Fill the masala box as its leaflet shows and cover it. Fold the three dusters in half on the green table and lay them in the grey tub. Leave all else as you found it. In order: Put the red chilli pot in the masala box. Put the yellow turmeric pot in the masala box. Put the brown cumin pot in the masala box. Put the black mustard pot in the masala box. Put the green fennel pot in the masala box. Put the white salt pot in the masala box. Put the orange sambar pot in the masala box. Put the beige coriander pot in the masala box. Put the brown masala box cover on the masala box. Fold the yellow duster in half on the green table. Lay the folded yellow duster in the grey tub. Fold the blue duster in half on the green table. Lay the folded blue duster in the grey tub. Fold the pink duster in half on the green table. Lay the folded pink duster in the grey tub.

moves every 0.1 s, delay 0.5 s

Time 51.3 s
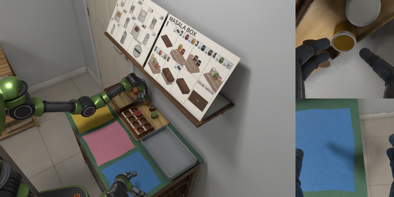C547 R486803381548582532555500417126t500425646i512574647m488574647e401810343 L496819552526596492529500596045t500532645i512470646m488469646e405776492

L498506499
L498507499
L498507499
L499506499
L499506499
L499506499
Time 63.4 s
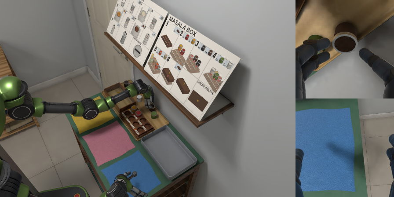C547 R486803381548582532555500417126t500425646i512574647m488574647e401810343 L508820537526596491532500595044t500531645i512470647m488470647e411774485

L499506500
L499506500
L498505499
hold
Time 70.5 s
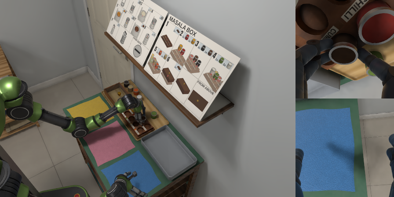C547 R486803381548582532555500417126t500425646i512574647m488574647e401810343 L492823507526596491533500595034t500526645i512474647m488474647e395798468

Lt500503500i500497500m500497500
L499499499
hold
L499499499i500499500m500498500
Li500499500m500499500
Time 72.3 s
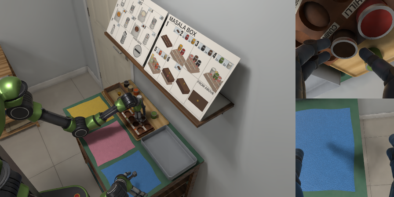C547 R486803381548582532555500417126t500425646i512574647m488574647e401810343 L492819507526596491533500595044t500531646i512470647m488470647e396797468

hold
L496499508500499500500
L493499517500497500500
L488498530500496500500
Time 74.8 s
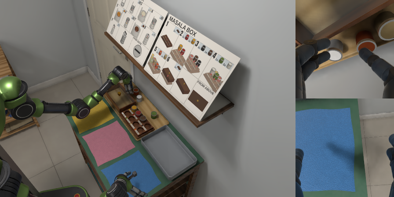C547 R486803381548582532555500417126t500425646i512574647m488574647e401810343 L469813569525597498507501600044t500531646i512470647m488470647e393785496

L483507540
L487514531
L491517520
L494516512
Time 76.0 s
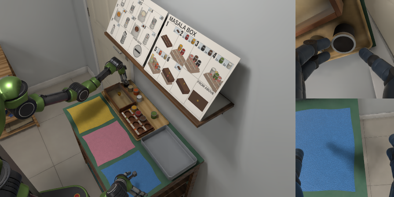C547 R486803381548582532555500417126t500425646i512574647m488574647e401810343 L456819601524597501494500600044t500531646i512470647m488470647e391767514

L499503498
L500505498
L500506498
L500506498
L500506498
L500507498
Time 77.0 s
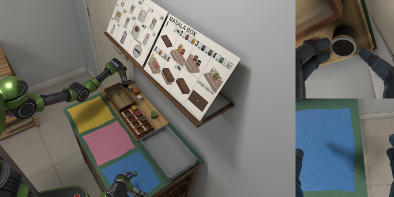C547 R486803381548582532555500417126t500425646i512574647m488574647e401810343 L456822601524597501494500600044t500531646i512470647m488470647e391767514

hold
hold
hold
L499498498
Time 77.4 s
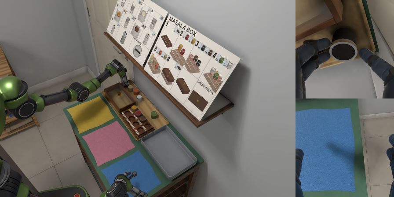C547 R486803381548582532555500417126t500425646i512574647m488574647e401810343 L457824601524597501494500600044t500531646i512470647m488470647e391767514

hold
Lt500494500i500505500m500505500
hold
Lt500494500i500505500m500505500
Lt500499500i500500499m500502500
Lt500495498i500503499m500504499
Lt500490497i500507498m500507498
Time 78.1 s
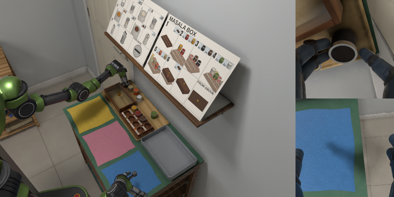C547 R486803381548582532555500417126t500425646i512574647m488574647e401810343 L457825601524597501494500600044t500531646i512470647m488470647e391767514

Lt500485495i500511498m500511497
Lt500487496
Lm500511497
Li500511497
hold
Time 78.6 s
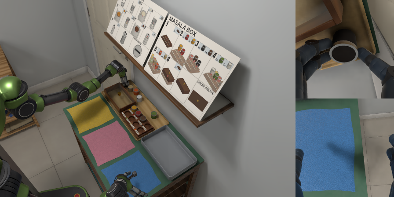C547 R486803381548582532555500417126t500425646i512574647m488574647e401810343 L457825601524597501494500600037t500527646i512473646m488473647e391767514

hold
hold
hold
hold
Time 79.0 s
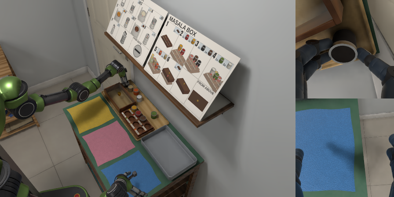C547 R486803381548582532555500417126t500425646i512574647m488574647e401810343 L457825601524597501494500600034t500525645i512474647m488474647e391767514

hold
L499498498
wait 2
L499493498
L499487498
L499480498
L499473498
L499466497
L500460495
L503462486500501500500
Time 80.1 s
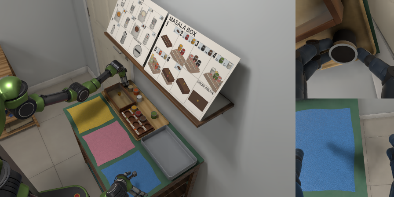C547 R486803381548582532555500417126t500425646i512574647m488574647e401810343 L457825601524597501494500600034t500525645i512474646m488474647e391767514

L508469476500502500500
L512481466500503500500
L515490460500503500500
L515495458500503500500
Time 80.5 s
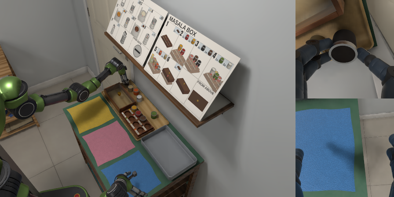C547 R486803381548582532555500417126t500425646i512574647m488574647e401810343 L457818601524597501494500600034t500525645i512474646m488474647e391768514

L516498456500503500500
L515498456500503500500
L516498456500504500500
L516499456499504500500
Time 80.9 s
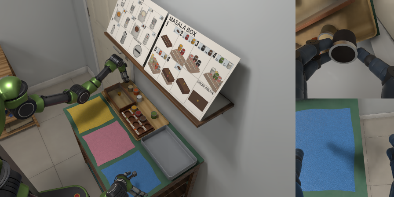C547 R486803381548582532555500417126t500425646i512574647m488574647e401810343 L459808595524597501495500600034t500525645i512474646m488474647e392770511

L516499457499504500500
L516499456
L516499456500503500500
L516498456500504500500
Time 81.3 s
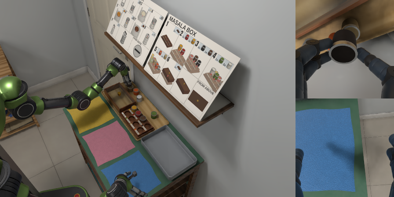C547 R486803381548582532555500417126t500425646i512574647m488574647e401810343 L464807582524597501499499600034t500525645i512474646m488474647e393778504

L516499456500504500500
L516498457500504500500
L516499457500503500500
L516499457500503500500
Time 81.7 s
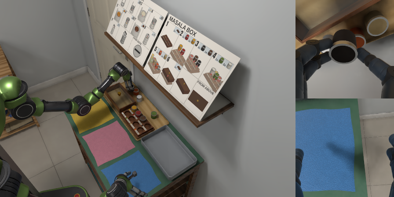C547 R486803381548582532555500417126t500425646i512574647m488574647e401810343 L470808569524597499503500600034t500525645i512474646m488474647e395782497

L516499457500503500500
L516499457499504500500
L516499456499504500500
L516498457500504500500
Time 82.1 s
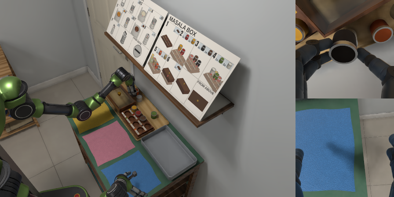C547 R486803381548582532555500417126t500425646i512574647m488574647e401810343 L475807556524597499506500600034t500525645i512474646m488474647e396786490

L516499457500504500500
L516499456
L517499456500503500500
L517499456500503500500
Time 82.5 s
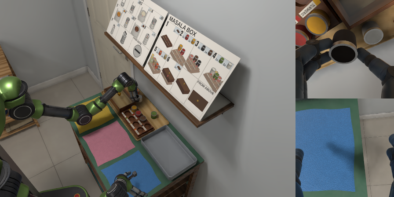C547 R486803381548582532555500417126t500425646i512574647m488574647e401810343 L480808542524597498510500600034t500525645i512474646m488474647e398789484

L516499456500504500500
L516499456499504500500
L516499456499504500500
L516499457500504500500
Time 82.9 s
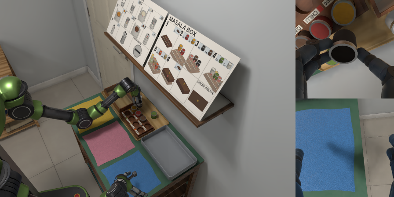C547 R486803381548582532555500417126t500425646i512574647m488574647e401810343 L486807529524597497514500599034t500525645i512474646m488474647e400790478

L516499458500503500500
L515502458500503500500
L514506461500503500500
L510514470
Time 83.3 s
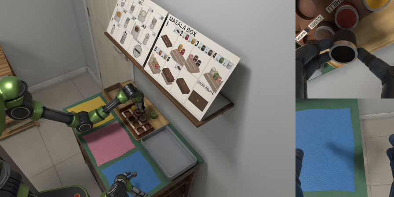C547 R486803381548582532555500417126t500425646i512574647m488574647e401810343 L491808516524597496517500598034t500525645i512474646m488474647e402790472

L506520481
L503521491
L501518497
L500511499
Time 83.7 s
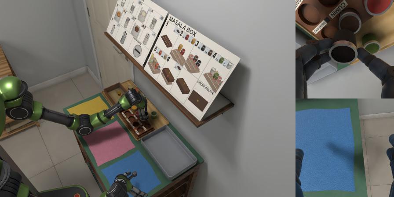C547 R486803381548582532555500417126t500425646i512574647m488574647e401810343 L497808502524597495521500598034t500525645i512474646m488474647e404790466

hold
hold
hold
hold
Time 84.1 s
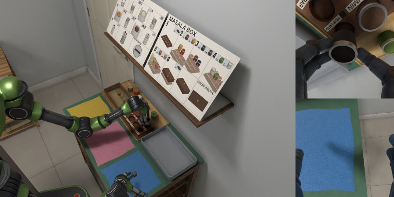C547 R486803381548582532555500417126t500425646i512574647m488574647e401810343 L500813495523597495523500597034t500525645i512474646m488474647e404791463

hold
L499500500
L499500501
hold
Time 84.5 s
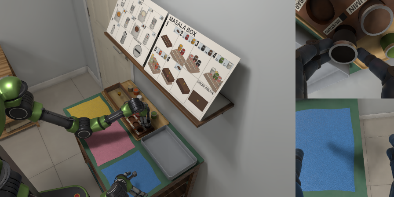C547 R486803381548582532555500417126t500425646i512574647m488574647e401810343 L500816494523597495523500597034t500525645i512474646m488474647e404792462

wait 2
L499500501
L499502500
L498504500
L498506500500501500500
L498506500
L499507500
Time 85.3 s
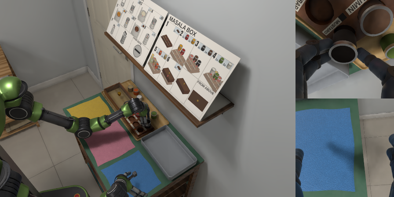C547 R486803381548582532555500417126t500425646i512574647m488574647e401810343 L500816495524597495523500597034t500525645i512474646m488474647e404792462

L499507500
L499507500
L499507500t500489497i500511497m500512496
L498507500
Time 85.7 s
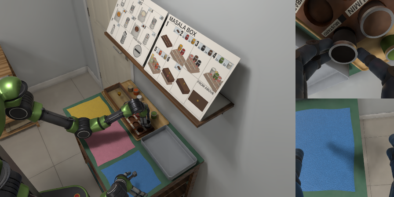C547 R486803381548582532555500417126t500425646i512574647m488574647e401810343 L500818495523597494523500597034t500525645i512474646m488474647e403792462

L498506500
L498506500
L499505500
hold
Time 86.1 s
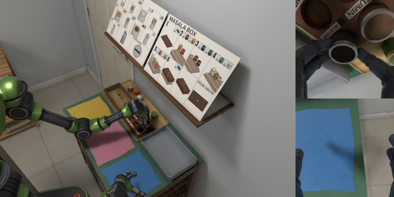C547 R486803381548582532555500417126t500425646i512574647m488574647e401810343 L500820495523597494524500597034t500525645i512474646m488474647e402793462

L499499500
hold
hold
hold
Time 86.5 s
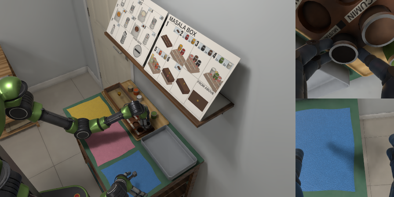C547 R486803381548582532555500417126t500425646i512574647m488574647e401810343 L500822495524597494524500597034t500526645i512474646m488475646e402793462

hold
hold
Li500509498m500510497
Lt500494499i500505499m500505499
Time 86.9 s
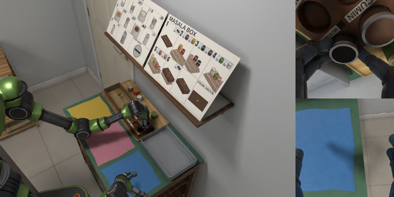C547 R486803381548582532555500417126t500425646i512574647m488574647e401810343 L500822495523597494524500597034t500526645i512475646m488475646e402793462

Lt500501500i500499500m500499500
Lt500502500i500498500m500498500
Lt500503500i500497500m500497500
Lt500503500i500497500m500497500
hold
Lt500502500m500498500
Lt500502500i500499500
hold
Lm500499500
L499497500
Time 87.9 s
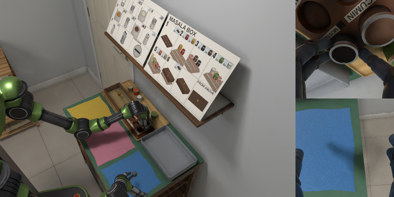C547 R486803381548582532555500417126t500425646i512574647m488574647e401810343 L500823495523597494524500597043t500530645i512470646m488471646e402793462

L499495500
L499490500
L499486500
L499481500
L499477500
L499479500
hold
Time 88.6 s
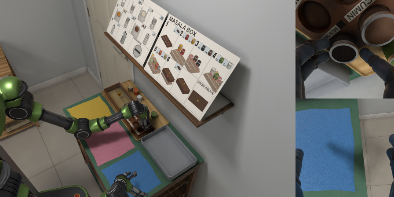C547 R486803381548582532555500417126t500425646i512574647m488574647e401810343 L500822495523597494524500597045t500532645i512470646m488469646e402793462

hold
hold
hold
L500499501t500501500i500499500m500499500
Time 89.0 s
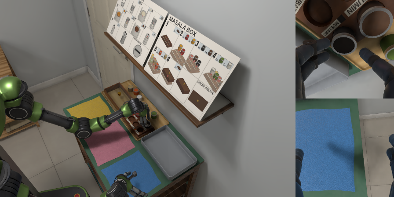C547 R486803381548582532555500417126t500425646i512574647m488574647e401810343 L500816495524597494524500597045t500532645i512470646m488469646e403792462

L502498505500498500500
L505498512500496499500
L509497522500492499500
L512497530500489498500
L515497535499487498500
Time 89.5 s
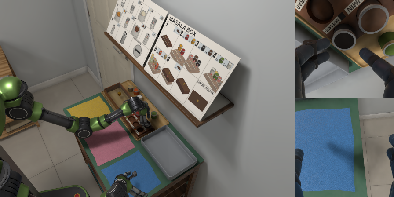C547 R486803381548582532555500417126t500425646i512574647m488574647e401810343 L500814495523597494524500597045t500532645i512470646m488469646e404791463

L516497537499487498500
L516499538500486498500
L515501536500487498500
L512507530500490498500
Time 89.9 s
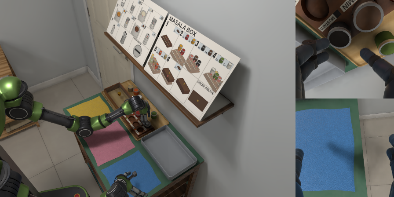C547 R486803381548582532555500417126t500425646i512574647m488574647e401810343 L501814498524597495520500598046t500533645i512469646m488469646e405790464

L509512523
L506515515
L504513510
L501509506
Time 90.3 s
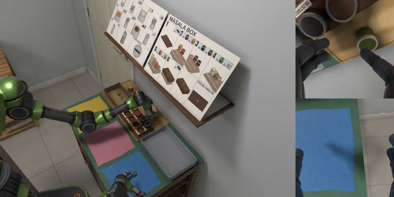C547 R486803381548582532555500417126t500425646i512574647m488574647e401810343 L506813509526597498507501600047t500533645i512469646m488469646e411782469

hold
hold
hold
L499499499
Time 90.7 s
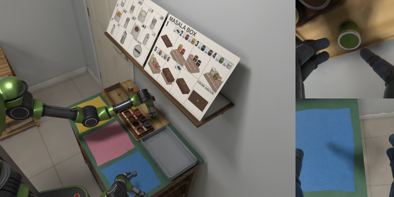C547 R486803381548582532555500417126t500425646i512574647m488574647e401810343 L510817518527596500498501600047t500533645i512469646m488469646e414776473

hold
hold
hold
L499500499
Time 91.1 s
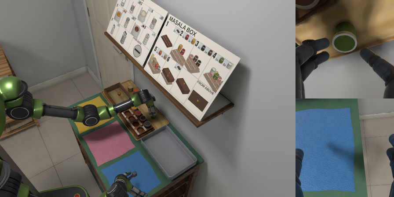C547 R486803381548582532555500417126t500425646i512574647m488574647e401810343 L511819520528596500498501600047t500533645i512469646m488469646e414776474

L499503499
L499505500501500500500
L499506500
L499507500
L498507499
L498507499
L498507499500499500500
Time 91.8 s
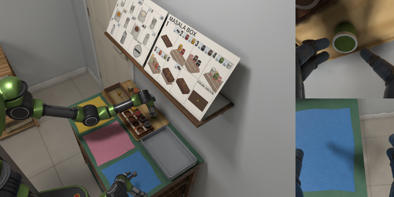C547 R486803381548582532555500417126t500425646i512574647m488574647e401810343 L511820519528596500498501600047t500533645i512469646m488469646e414776474

L499507500
L499507500
L499506500
L499504500
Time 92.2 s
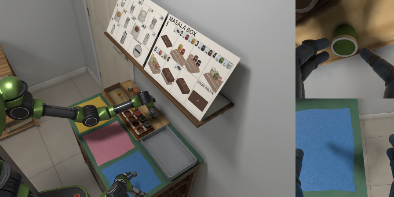C547 R486803381548582532555500417126t500425646i512574647m488574647e401810343 L511822519528596501498500600047t500533645i512469646m488469646e414776473

hold
hold
hold
Lt500496500i500503500m500504500
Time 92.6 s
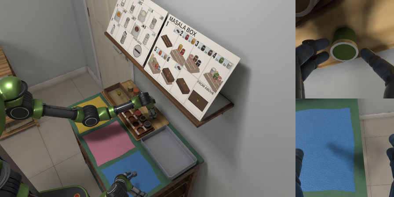C547 R486803381548582532555500417126t500425646i512574647m488574647e401810343 L511825519528596501497500600047t500533645i512469646m488469646e414776473

Lt500489500i500510500m500511500
Lt500496499i500502500m500502500
Lt500498500i500501500m500501500
Lt500496499i500502500m500502500
Lt500491498i500507499m500507499
Lt500487496i500511497m500511497
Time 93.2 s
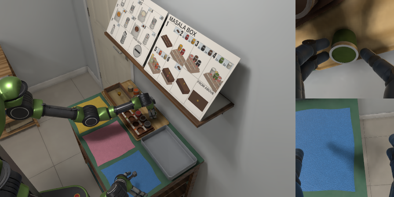C547 R486803381548582532555500417126t500425646i512574647m488574647e401810343 L511826520528596501497500600046t500532645i512469646m488469646e414776473

Lt500487496
Li500511497
hold
hold
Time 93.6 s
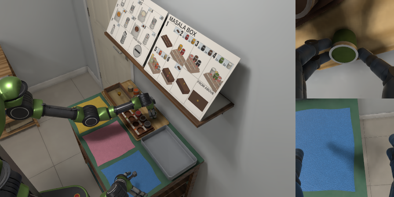C547 R486803381548582532555500417126t500425646i512574647m488574647e401810343 L511826520528596501497500600038t500527645i512472646m488473646e414776473

hold
hold
hold
L499495499
L499489499
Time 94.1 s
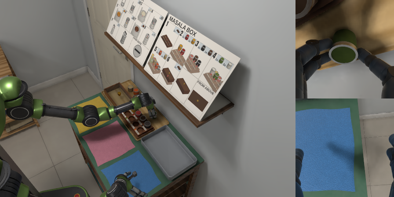C547 R486803381548582532555500417126t500425646i512574647m488574647e401810343 L511826520528596501497500600034t500525645i512474646m488474646e414776473

L499482499
L498475499
L498467499
L496462499
L488463497
L478469495
L467479493
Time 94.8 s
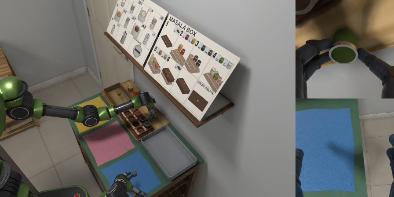C547 R486803381548582532555500417126t500425646i512574647m488574647e401810343 L511823519528596501497500600034t500525645i512474646m488474646e414776473

L461489492
L457495491
L456498491
L456499490
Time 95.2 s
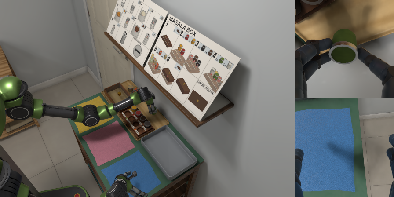C547 R486803381548582532555500417126t500425646i512574647m488574647e401810343 L509812519528596501497500600034t500525645i512474646m488474646e414776473

L456500490
L456500490
L456500491500501501500
L457503491
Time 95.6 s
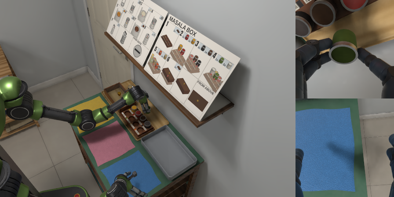C547 R486803381548582532555500417126t500425646i512574647m488574647e401810343 L498808517528596501497500600034t500525645i512474646m488474646e408785472

L459507492
L469515493
L480520496
L491521498
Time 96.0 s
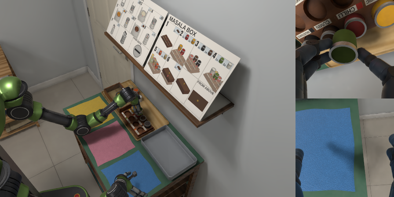C547 R486803381548582532555500417126t500425646i512574647m488574647e401810343 L484808513528596501497500600034t500525645i512474646m488474646e399794469

L496518499
L498512499
hold
hold
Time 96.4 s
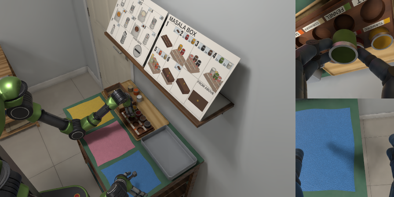C547 R486803381548582532555500417126t500425646i512574647m488574647e401810343 L473811511528596501498500600034t500525645i512474646m488474646e390802467

hold
hold
L499500500
L499503500
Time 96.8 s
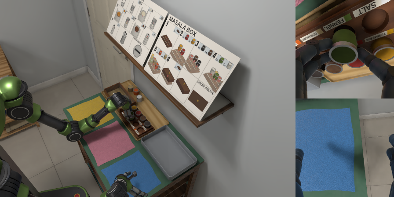C547 R486803381548582532555500417126t500425646i512574647m488574647e401810343 L471816511527596501498500600034t500525645i512474646m488474646e386804465

L499505500
L499506499
L499507499
L500507499
L500507500
L500507500500500499500
